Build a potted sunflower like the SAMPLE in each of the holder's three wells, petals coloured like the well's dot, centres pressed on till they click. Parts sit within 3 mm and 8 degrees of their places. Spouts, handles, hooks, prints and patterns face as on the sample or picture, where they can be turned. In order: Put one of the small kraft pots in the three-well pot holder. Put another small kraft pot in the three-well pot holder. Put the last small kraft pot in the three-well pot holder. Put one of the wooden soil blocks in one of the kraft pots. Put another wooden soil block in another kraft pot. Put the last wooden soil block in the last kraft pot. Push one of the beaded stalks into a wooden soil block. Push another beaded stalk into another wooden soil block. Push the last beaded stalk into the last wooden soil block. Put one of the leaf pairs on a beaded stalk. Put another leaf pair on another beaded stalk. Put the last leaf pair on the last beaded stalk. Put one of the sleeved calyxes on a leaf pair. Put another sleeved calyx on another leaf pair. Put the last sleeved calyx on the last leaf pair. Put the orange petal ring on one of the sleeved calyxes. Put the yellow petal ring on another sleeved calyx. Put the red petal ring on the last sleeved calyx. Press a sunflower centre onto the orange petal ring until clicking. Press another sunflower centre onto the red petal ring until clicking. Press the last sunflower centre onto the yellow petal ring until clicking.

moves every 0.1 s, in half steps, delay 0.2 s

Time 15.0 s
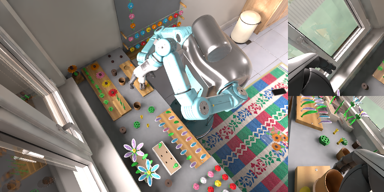C562 R478797429500600500481500402046t516512624i524574625m507573625e516752515 L481684365500600500591500541096t515512623i521394624m504394625e537674323

R499504496
R497510493t499508499
R497514495
R497516497
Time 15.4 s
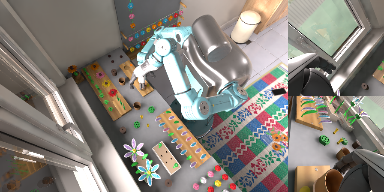C562 R478798428500600500481500402046t517512625i524574625m507573625e516753515 L481684365500600500591500541096t515512623i521394624m504394625e537674323

R500518500
R500518500
R500518500
R500516500
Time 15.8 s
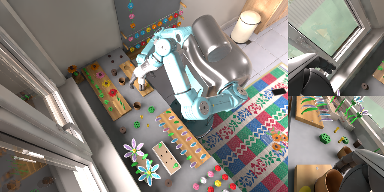C562 R478801428500600500481500402046t516512624i524574625m507573626e517755514 L481684365500600500591500541096t515512623i521394624m504394625e537674323

R500510500
R500504500
hold
hold
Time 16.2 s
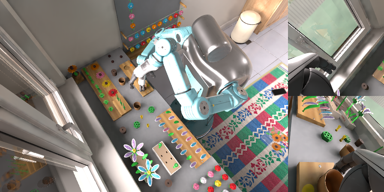C562 R478804428500600500481500402047t516512624i524574625m507574626e517755513 L481684365500600500591500541096t515512623i521394624m504394625e537674323

R500500500t500504500i500498500m500498500
Rt500500501i500500501m500500501
Rt500499500i500501500m500501500
R500500500t500499500i500502500m500502500
Rt500498499i500503499m500502499
R500494500t500497500i500503500m500503500
R500478500t500493500i500510500m500511500
R498460498t500491500i500513500m500514500
R492442480t500495500
R488434456t500499500
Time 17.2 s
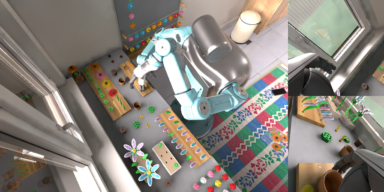C562 R478801428500600500481500402062t515506624i524582626m507582626e516754514 L481684365500600500591500541096t515512623i521394624m504394625e537674323

R482444428
R474462408
R470480397
R471492395
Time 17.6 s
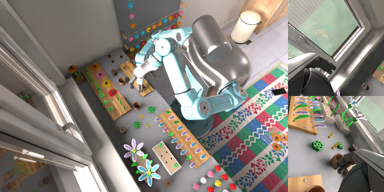C562 R475789417500600500481500402072t515503624i524590625m507590625e506758501 L481684365500600500591500541096t515512623i521394624m504394625e537674323

R472508399
R474524408500500500500
R482538436
R490542465
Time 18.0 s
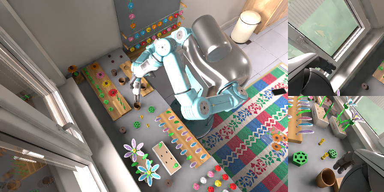C562 R468788395500600500481500402072t515503624i524590625m507590625e498762479 L481684365500600500591500541096t515512623i521394624m504394625e537674323

R496530489
R500512498
hold
hold
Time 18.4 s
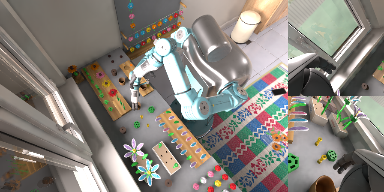C562 R466795388500600500481500402072t515503624i524590625m507590625e498764475 L481684365500600500591500541096t515512623i521394624m504394625e537674323

R500522502
R500542502
R500548500
R498542500
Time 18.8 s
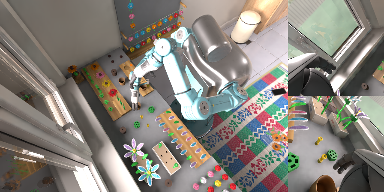C562 R466798388500600500481500402072t515503624i524590625m507590625e500765475 L481684365500600500591500541096t515512623i521394624m504394625e537674323

R500526500
hold
R500500500
hold
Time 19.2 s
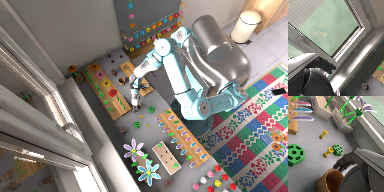C562 R466805388500600500481500402072t515503624i524590625m507590625e501767475 L481684365500600500591500541096t515512623i521394624m504394625e537674323

Rt500503500i500496500m500497500
Rt500505500i500494500m500495500
Rt500505500i500494500
Rt500505500i500494500m500495500
Rt500505500i500495500m500495500
Rt500504500i500495500m500495500
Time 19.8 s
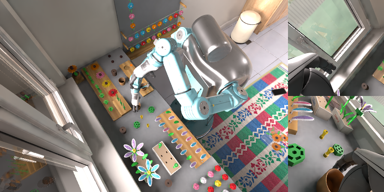C562 R466805388500600500481500402062t515507624i524584625m507585625e501767475 L481684365500600500591500541096t515512623i521394624m504394625e537674323

Rt500504500i500495500m500495500
Rt500504500i500495500m500495500
Rt500504500i500495500m500495500
Rt500499500i500501500m500495500
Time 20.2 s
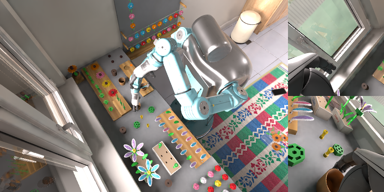C562 R466805388500600500481500402051t516512624i524577625m507579626e501767475 L481684365500600500591500541096t515512623i521394624m504394625e537674323

Rt500501500i499500500m500499500
Rt500506500i500498500m500499499
R500496500t500509499i500496500m500498499
R500480500t500507499
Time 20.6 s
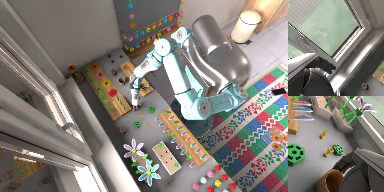C562 R466805388500600500481500402048t515513625i524576625m507576626e501767475 L481684365500600500591500541096t515512623i521394624m504394625e537674323

R499462504t500507499i499496499m500496499
R497444522500506500500
R495438548500512500500
R495448577500518500500
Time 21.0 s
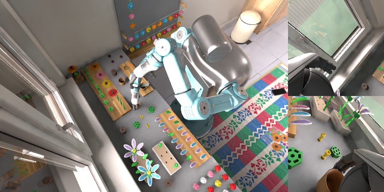C562 R466798390500600500479500402046t515514624i524575625m507576625e500765477 L481684365500600500591500541096t515512623i521394624m504394625e537674323

R492466597500522500500e522486581
R490480606500526498500 L500500500
R489488610500528498500
R489492610500530500500
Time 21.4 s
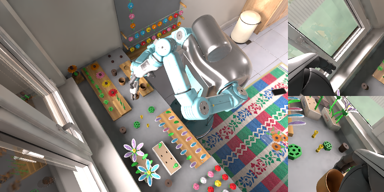C562 R464790409500600500464500407046t515514624i523575625m507576625e504761493 L481684365500600500591500541096t515512623i521394624m504394625e537674323

R491496611500530500500
R491500611502528500500
R489504608502526500500
R490516606500522500500e554450568
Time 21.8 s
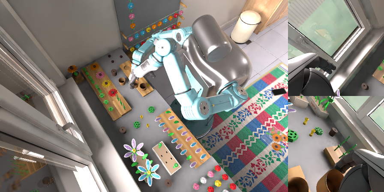C562 R462789433500600500445500417046t515514624i523575625m507576625e513752513 L481684365500600500591500541096t515512623i521394624m504394625e537674323

R492528599500516500500e554462551
R494540570502510498500
R497542540
R498528516
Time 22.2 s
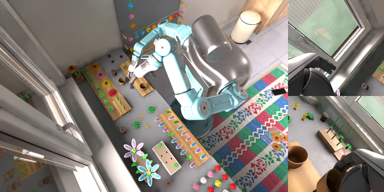C562 R460794453500600499435500424046t515514624i523575625m507576625e524744525 L481684365500600500591500541096t515512623i521394624m504394625e537674323

hold
hold
hold
R500506498
R501510496
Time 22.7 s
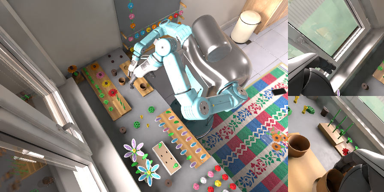C562 R460797455500600500435500424046t515514624i523575625m507576625e525745525 L481684365500600500591500541096t515512623i521394624m504394625e537674323

R500514498
R502516498
R502518500
R500518500
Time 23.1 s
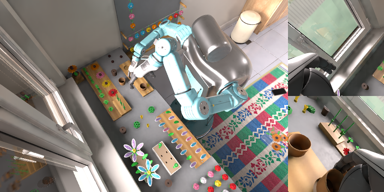C562 R460800454500600500435501424046t515514624i523575625m507576625e525746524 L481684365500600500591500541096t515512623i521394624m504394625e537674323

R500518500
R500518500
R500510500500500502500
hold
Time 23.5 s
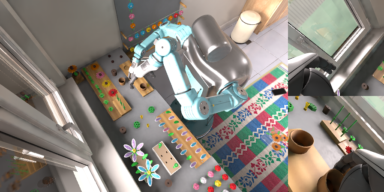C562 R460804454500600500435500424046t515514624i523575625m507576625e526748523 L481684365500600500591500541096t515512623i521394624m504394625e537674323

hold
Rt500505500i500497500m500497500
R500500500t500502500i500499500m500499500
Rt500499500i500501500m500501500
Rt500499500m500502500
R500498500t500498500i500502500m500502500
R500494500t500498500i500503500m500503500
R500478500t500495500i500507500m500507500
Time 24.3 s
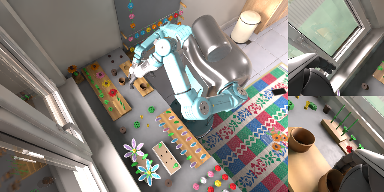C562 R460804454500600500435500424050t515512624i524576625m507577625e526748523 L481684365500600500591500541096t515512623i521394624m504394625e537674323

R496460499t500490500i500512500m500512500
R483440494t500493500
R466430486i500506500
R440440476
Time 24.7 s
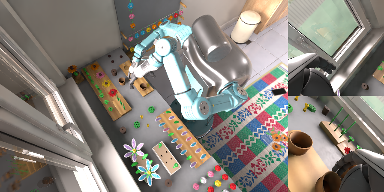C562 R460798454500600500435500424067t515505624i524586625m507587625e524745524 L481684365500600500591500541096t515512623i521394624m504394625e537674323

R416464471
R405494466
R412518465
R442534476
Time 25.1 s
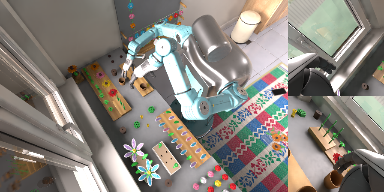C562 R446788449500600500435500424072t515503624i524590625m507590625e510747516 L481684365500600500591500541096t515512623i521394624m504394625e537674323

R472542489
R490530498
hold
hold
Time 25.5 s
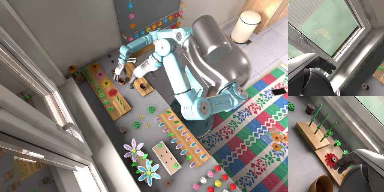C562 R435795445500600500435500424072t515503624i524590625m507590625e505752508 L481684365500600500591500541096t515512623i521394624m504394625e537674323

hold
R500522498
R499542496
R501550496
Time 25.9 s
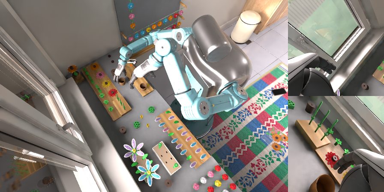C562 R435796444499600500435500424072t515503624i524590625m507590625e506752508 L481684365500600500591500541096t515512623i521394624m504394625e537674323

R500542500
R500524500
R500508500
hold
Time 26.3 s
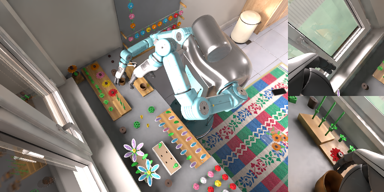C562 R435805444500600500435500424072t515503624i524590625m507590625e507755506 L481684365500600500591500541096t515512623i521394624m504394625e537674323

hold
Rt500506500i500494500m500495500
hold
Rt500506500i500495500m500495500
Rt500505500i500495500m500495500
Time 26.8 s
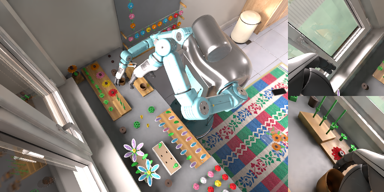C562 R435805444500600500435500424063t515507624i524585625m507587625e507755506 L481684365500600500591500541096t515512623i521394624m504394625e537674323

Rt500504500i500495500m500495500
Rt500504500i500495500m500495500
Rt500504500i500495500m500495500
Rt500504500i500495500m500495500
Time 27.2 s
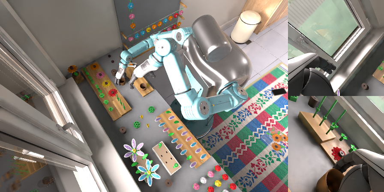C562 R435805444500600500435500424053t515513624i524579625m507581625e507755506 L481684365500600500591500541096t515512623i521394624m504394625e537674323

Rt500504500i500495500m500495500
Rt500501500i500499500m500499500
Rt500505500i500499500m500499500
Rt500508499i500498500m500498499
R500490500
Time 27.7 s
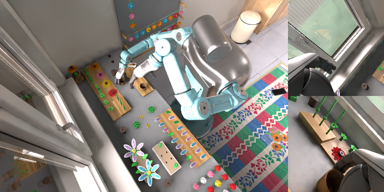C562 R435805444500600500435500424048t515514625i524576625m507577626e507755506 L481684365500600500591500541096t515512623i521394624m504394625e537674323

R500472500i499496499m500496499
R503450505i499495499
R511434513498502500500
R526432531498506500500e517468543
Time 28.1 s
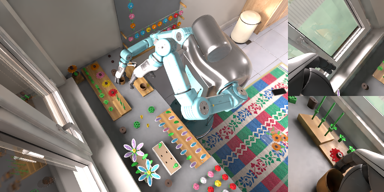C562 R435800444499600500435500424047t515515624i524576625m507577625e506753508 L481684365500600500591500541096t515512623i521394624m504394625e537674323

R544444549500510498500
R557456562500510498500
R562468568500510500500
R556476558e561454555
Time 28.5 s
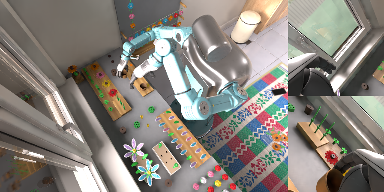C562 R443788454500600500430500428047t515515624i524576625m507577625e513744520 L481684365500600500591500541096t515512623i521394624m504394625e537674323

R542484542e550480532
R526492529500502498500e533496516
hold
hold
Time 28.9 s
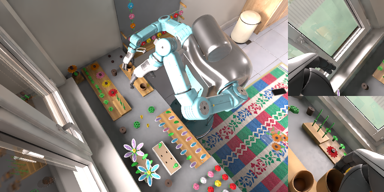C562 R453784464499600499428499431047t515515624i524576625m507577625e524738528 L481684365500600500591500541096t515512623i521394624m504394625e537674323

hold
B501496504
B505484516
B511470531
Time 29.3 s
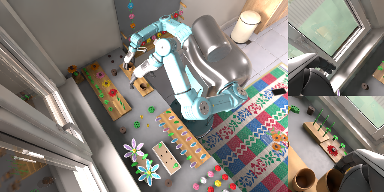C562 R453784464500600500428500430047t515515624i524576625m507577625e523738529 L481684365500600500591500542096t515512623i521394624m504394625e537674323

B515458542
B516454545
R499500502 B514459541
B510470531
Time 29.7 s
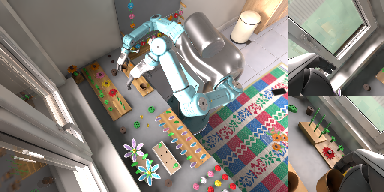C562 R436784460500600500436500423047t515515624i524576625m507577625e499738532 L475684365500600500586500552096t515512623i521394624m504394625e535674330

Rt501507500 B505486516
hold
hold
hold
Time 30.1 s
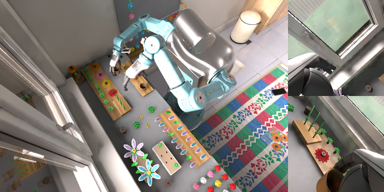C562 R427784457500600500441500419047t515515625i524576625m507577625e486738533 L473684365500600500582500557096t515512623i521394624m504394625e535674333

hold
hold
hold
hold
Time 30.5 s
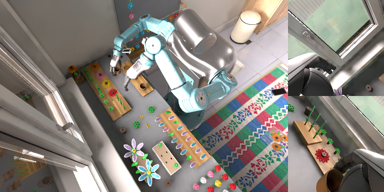C562 R428784457500600500441500419047t515515625i524576625m507577625e487738532 L473684364500600500582500557096t515512623i521394624m504394625e535674332

hold
R511504520
R526506541500502500500
R542512566500506500500
R548516581500508500500
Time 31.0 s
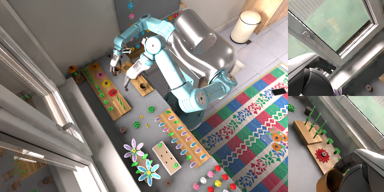C562 R430784459500600500441500419047t515515625i524576625m507577625e492740534 L473684364500600500582500557096t515512623i521394624m504394625e535674332

R549532584502510501500
R544546575502508501500
R529552549502506501500
R514548523
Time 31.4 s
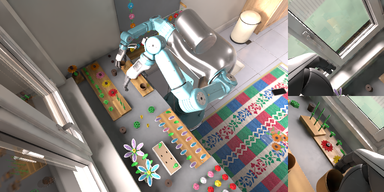C562 R439789476499600500436499423047t515515625i524576625m507577625e514745537 L473684364500600500582500557096t515512623i521394624m504394625e535674333

R506532507
R501512503501500498500
hold
hold
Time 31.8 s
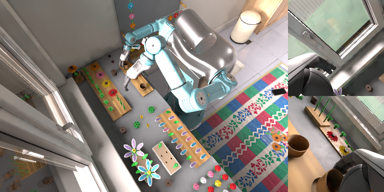C562 R442798481499600500435500424047t515515625i524576625m507577625e518747537 L473684364500600500582500557096t515512623i521394624m504394625e535674333

R502504496
R502508496
R502512496
R501516498
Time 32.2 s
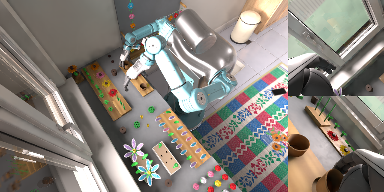C562 R443798480500600500435500424047t515515625i524576625m507577625e518747537 L473684364500600500582500557096t515512623i521394624m504394625e535674333

R500518500
R500520500
R500518500
R500516500
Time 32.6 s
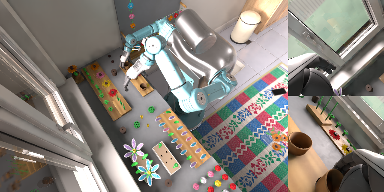C562 R443802480500600500435500424047t515515625i524576625m507577625e518748536 L473684364500600500582500557096t515512623i521394624m504394625e535674333

R500510500
hold
R500502500
hold
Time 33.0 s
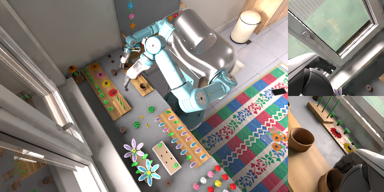C562 R443804480500600500435500424048t515514625i524576625m507577625e518749536 L473684364500600500582500557096t515512623i521394624m504394625e535674333

Rt500506499i500498500
R500500500t500502500i500499500m500499500
Rt500499500i500501500m500501500
Rt500499500i500501500m500502500
R500500500t500498500i500502500m500502500
R500498500t500498500i500503500m500503500
R500494500t500495500i500506500m500506500
R500478500t500494500i500507500m500507500
R498462499500502500500t500496500i500506500
R489444495500510500500
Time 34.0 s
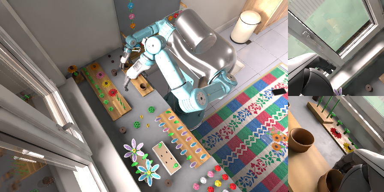C562 R443803480500600500435500424057t515510625i524582625m507583625e518748536 L473684364500600500582500557096t515512623i521394624m504394625e535674333

R477436488500520500500
R457444478500530500500
R443458469500536500500
R445474472500532500500
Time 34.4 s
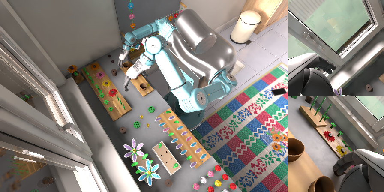C562 R439791478500600500427500431064t515507625i524586625m507586625e513748536 L473684364500600500582500557096t515512623i521394624m504394625e535674333

R455488479500526500500
R462494482500522500500
R463498480500520500500
R452510475499524502500
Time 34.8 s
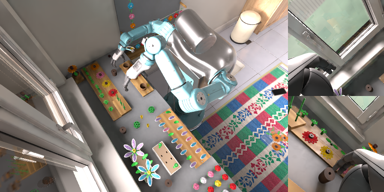C562 R429787473500600500414500449064t515507625i524586625m507586625e501749533 L473684364500600500582500557096t515512623i521394624m504394625e535674333

R445526472499526502500
R457536478500520500500
R479540489
R495528496
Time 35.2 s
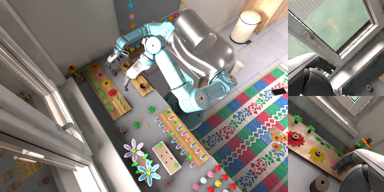C562 R418790468500600500406500465064t515507625i524586625m507586625e492751527 L473684364500600500582500557096t515512623i521394624m504394625e535674333

hold
hold
hold
R500516500
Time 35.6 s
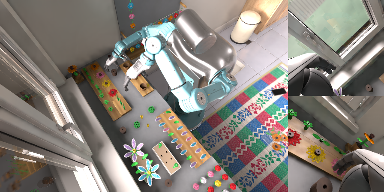C562 R417794467500600500406500467064t515507625i524586625m507586625e492753526 L473684364500600500582500557096t515512623i521394624m504394625e535674333

R500532500
R500536500500502500500
R501530498
R500518500
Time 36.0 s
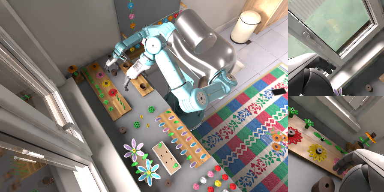C562 R417799467500600500406500467064t515507625i524586625m507586625e493755524 L473684364500600500582500557096t515512623i521394624m504394625e535674333

hold
hold
hold
Rt500505500i500495500m500495500
